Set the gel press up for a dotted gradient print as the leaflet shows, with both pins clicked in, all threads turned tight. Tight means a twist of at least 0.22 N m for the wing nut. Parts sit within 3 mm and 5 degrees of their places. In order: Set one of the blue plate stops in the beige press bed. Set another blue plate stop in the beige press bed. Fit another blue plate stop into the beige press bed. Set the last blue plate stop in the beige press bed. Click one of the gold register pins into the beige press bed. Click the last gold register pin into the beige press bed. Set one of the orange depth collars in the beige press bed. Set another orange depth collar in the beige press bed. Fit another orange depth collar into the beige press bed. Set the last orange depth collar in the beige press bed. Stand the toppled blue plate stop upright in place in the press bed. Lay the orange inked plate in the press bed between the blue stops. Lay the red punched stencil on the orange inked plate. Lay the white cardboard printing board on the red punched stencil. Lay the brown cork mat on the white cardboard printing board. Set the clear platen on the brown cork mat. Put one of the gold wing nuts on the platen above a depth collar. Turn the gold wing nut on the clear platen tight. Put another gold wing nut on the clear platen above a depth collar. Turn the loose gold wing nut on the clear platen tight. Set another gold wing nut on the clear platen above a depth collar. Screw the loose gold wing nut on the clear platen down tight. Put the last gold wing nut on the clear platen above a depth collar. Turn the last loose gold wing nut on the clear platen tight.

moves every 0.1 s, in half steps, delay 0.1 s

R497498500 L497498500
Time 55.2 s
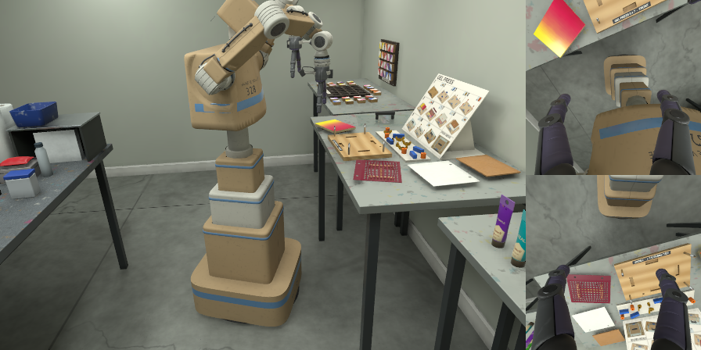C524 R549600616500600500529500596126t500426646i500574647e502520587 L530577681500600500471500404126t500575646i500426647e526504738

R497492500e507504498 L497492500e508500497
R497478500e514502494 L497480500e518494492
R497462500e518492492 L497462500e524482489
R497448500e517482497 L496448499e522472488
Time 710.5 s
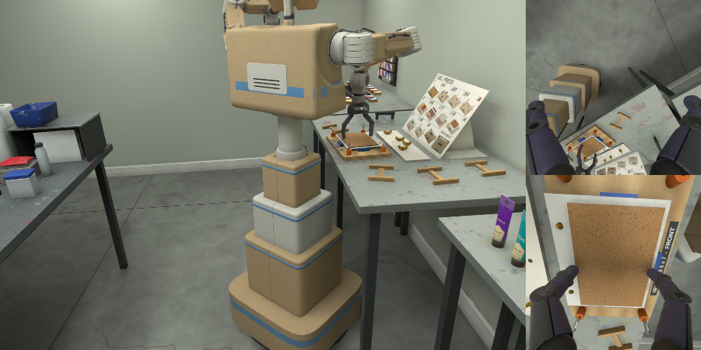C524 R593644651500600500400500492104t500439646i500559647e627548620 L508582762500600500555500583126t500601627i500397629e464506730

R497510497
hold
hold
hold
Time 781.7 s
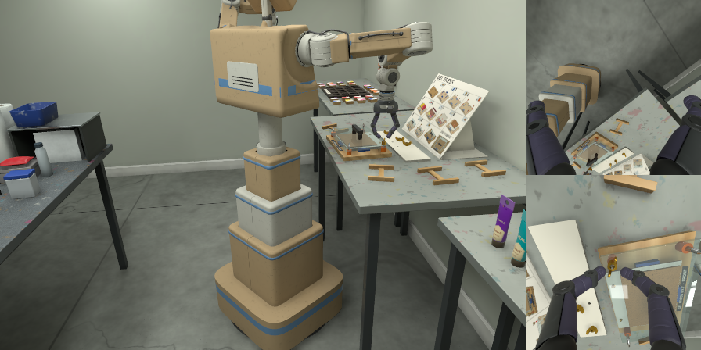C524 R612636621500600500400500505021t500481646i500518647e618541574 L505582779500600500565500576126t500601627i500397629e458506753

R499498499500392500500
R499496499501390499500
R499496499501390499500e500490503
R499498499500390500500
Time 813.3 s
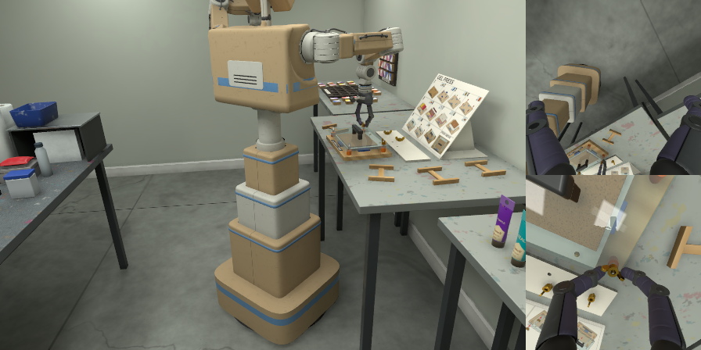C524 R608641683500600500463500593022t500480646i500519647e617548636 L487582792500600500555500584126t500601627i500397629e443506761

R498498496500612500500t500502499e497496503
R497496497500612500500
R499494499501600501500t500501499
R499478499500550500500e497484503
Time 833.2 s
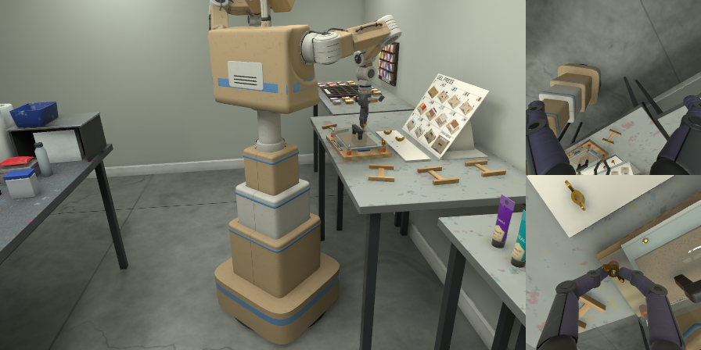C524 R608642683500600500452500412013t500485645i500515646e614538640 L487582792500600500555500584126t500601627i500397629e443506761

R499496499500518500500t500503499i500495499
R499496499500548500500
R499498499501572501500t500504499i500494498
R499498499501582501500t500505498i500492497
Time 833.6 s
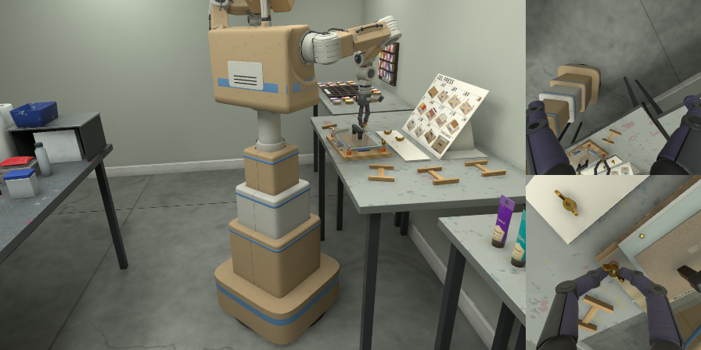C524 R608642683500600500435500424014t500485645i500515646e614539640 L487582792500600500555500584126t500601627i500397629e443506760

R499498499500584500500t500506498i500490497
R499498499500582500500t500507497i500489496
R499498499500582500500t500509497i500488495
R499498499500582500500t500510496i500486494
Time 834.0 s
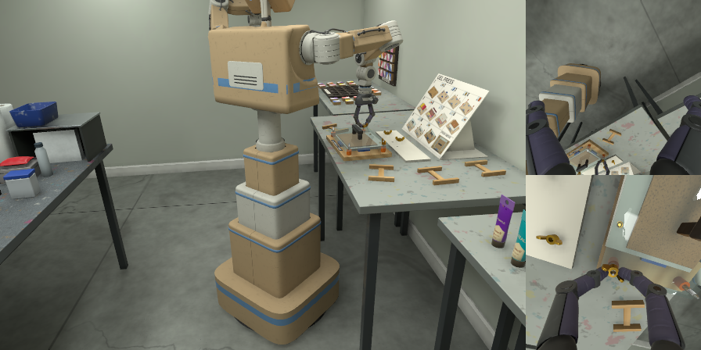C524 R608642683500600500404500473013t500485645i500514646e615543638 L487582792500600500555500584126t500601627i500397629e443506761

R499496499500582500500
R499496499500582500500i500487495
R499496499500582500500
R499498499501582499500e500512500
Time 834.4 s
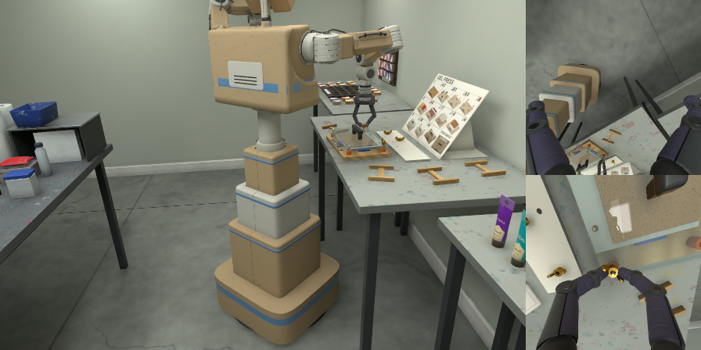C524 R608642683500600500405500530012t500485645i500514646e616546637 L487582792500600500555500584126t500601627i500397629e443506761

R499496499501584499500
R497496497501584501500
R499498499501584501500
R497498497500582500500
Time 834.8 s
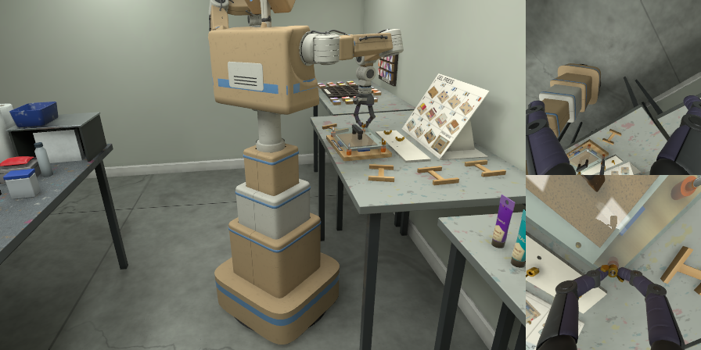C524 R608642683500600500437500577012t500485645i500514646e616549636 L487582792500600500555500584126t500601627i500397629e443507760

R497496497500572500500e497506506
R499498499500486500500i500486494
hold
hold
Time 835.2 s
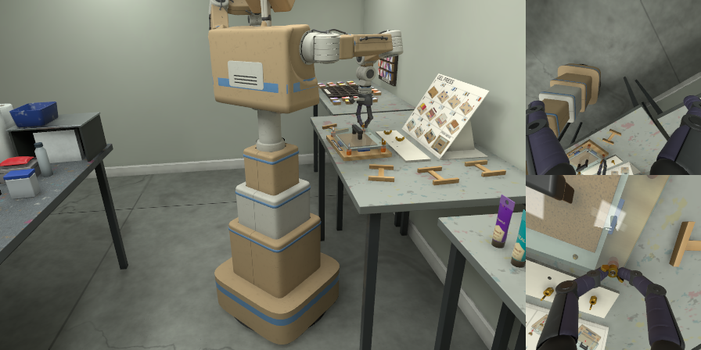C524 R608642683501600500451500587012t500485645i500513646e616550636 L487582792500600500555500584126t500601627i500397629e443506761

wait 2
Rt500508497i500490496
Rt500503499i500496499
Rt500499500i500501500
Rt500497500i500503500
Rt500495500i500505500
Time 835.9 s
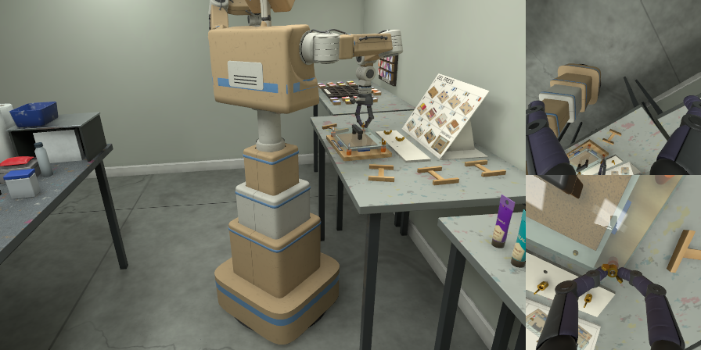C524 R608642684501600500450500586013t500483646i500513646e616550636 L487582792500600500555500584126t500601627i500397629e443506761

Rt500495500i500507500
Rt500495500i500506501
hold
R500492494t500497500
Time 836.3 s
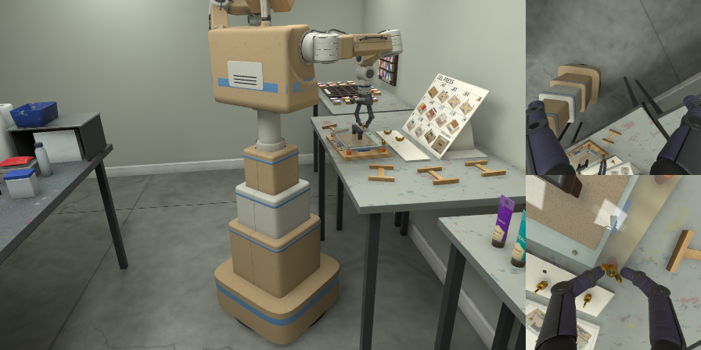C524 R608642684501600500449500586025t500478646i500519646e616550636 L487582792500600500555500584126t500601627i500397629e443506761

R500470494t500499500i500501500
R500446497500502500500t500501500i500501500e500450500 Le508500500
R504428498501508501500e497432497
R513426498500516503500e496436496
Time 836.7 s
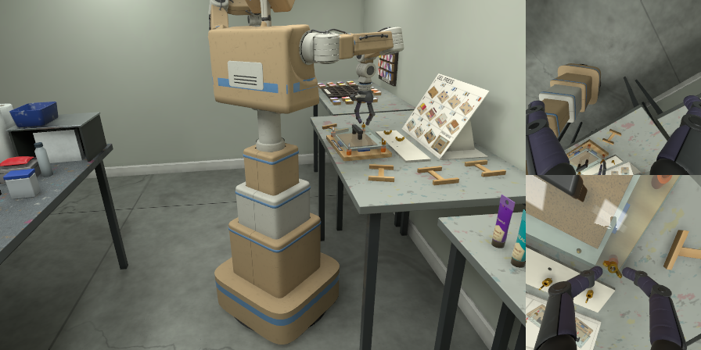C524 R608637683501600500450500586029t500476646i500521647e617545635 L487582792500600500555500584126t500601627i500397629e443506760

R520446496499528501500e496452496
R525470499500534500500
R528492496500536500500
R530496497500538500500
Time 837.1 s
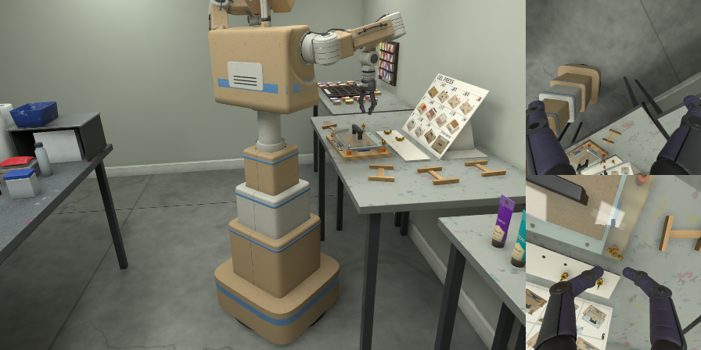C524 R612626683500600500465500594028t500477646i500522647e616535634 L487582792500600500555500584126t500601627i500397629e444506760

R528498499500538500500
R527498498500536500500
R527498498500538500500
R527498498500538500500
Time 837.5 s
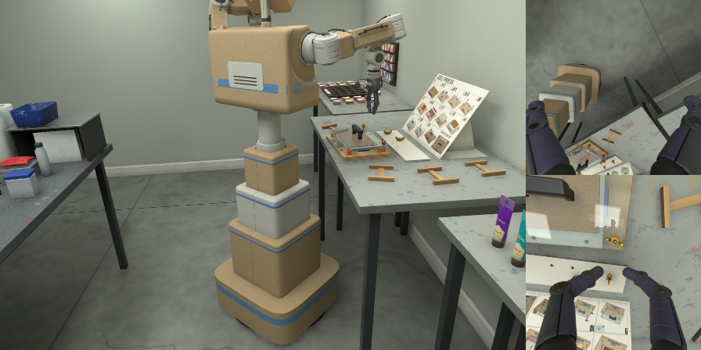C524 R618626684500600500491500600028t500477646i500522647e617536633 L487582792500600500555500584126t500601627i500397629e443506760

R527498498500536500500
R527498498500536500500e496496507
R527498498500538500500e495492509
R530496497501538499500e495496509
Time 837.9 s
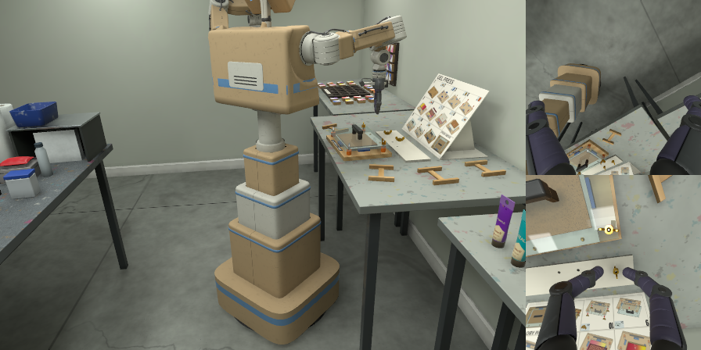C524 R623626684499600500518500598028t500477646i500522647e617537634 L487582792500600500555500584126t500601627i500397629e443506760

R530498497501538499500
R527500498500536500500
R527502498500538500500
R527504498499538499500
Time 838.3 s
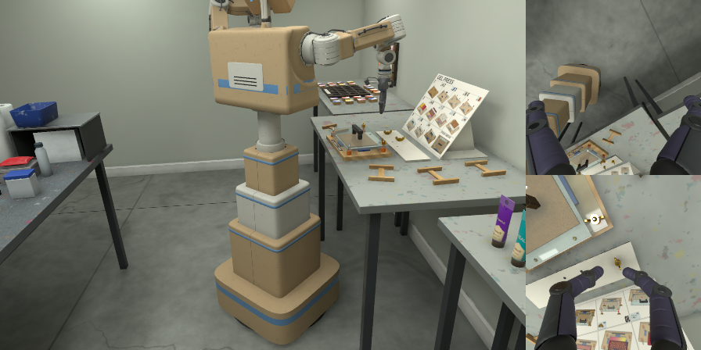C524 R630626684499600500544500590028t500477646i500522647e616537634 L487582792500600500555500584126t500601627i500397629e444507760

R527512498499536499500
R524526498500536500500
R518552498501528499500
R511574497501518499500
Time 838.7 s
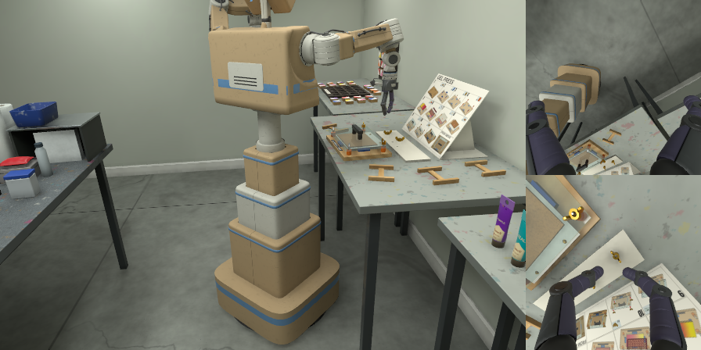C524 R635629684499600500566501575028t500477646i500522647e615541637 L487582792500600500555500584126t500601627i500397629e444507760

R506574497
R501554499
R499528499
R498508496
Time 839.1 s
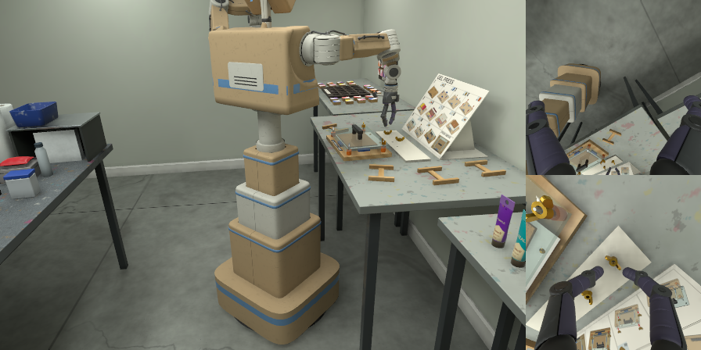C524 R637644684500600500572500569028t500477646i500522647e614551640 L487582792500600500555500584126t500601627i500397629e443507760

hold
hold
hold
hold
hold
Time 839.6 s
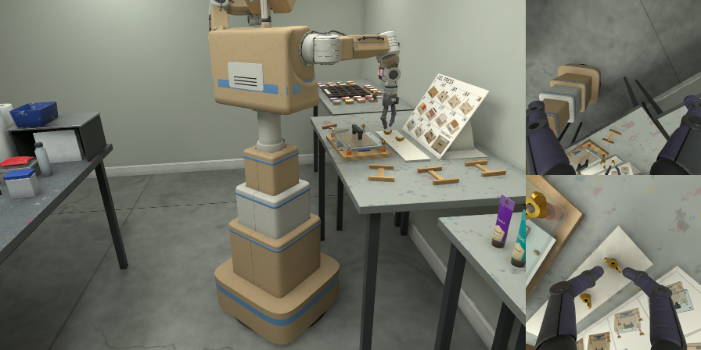C524 R637645684500600500572500570028t500477646i500522647e614552640 L487582792500600500555500584126t500601627i500397629e443507760

R497498494
hold
hold
hold
R497496497
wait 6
R498516496
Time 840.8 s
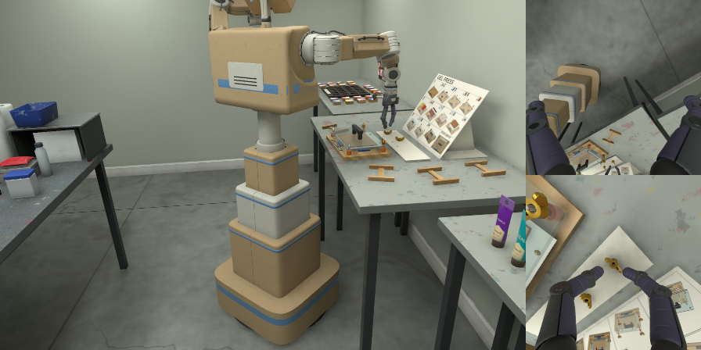C524 R637645684500600500572500570028t500477646i500522647e614552640 L487582792500600500555500584126t500601627i500397629e444507760

R500534494
R500540494
R498530496
R498518496
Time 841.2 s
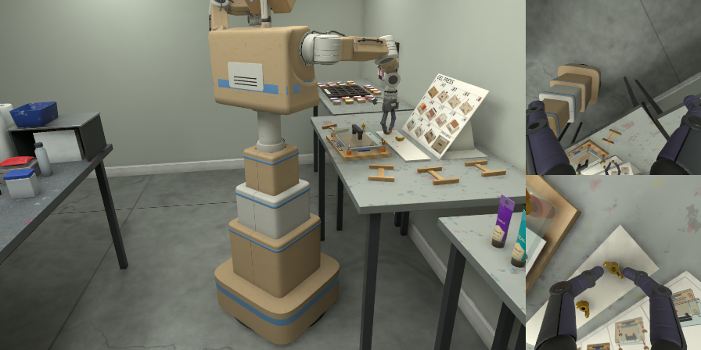C524 R637651684500600500572500570028t500477646i500522647e613556641 L487582792500600500555500584126t500601627i500397629e444507760

hold
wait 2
Rt500504500i500496500
hold
Rt500504500i500495500
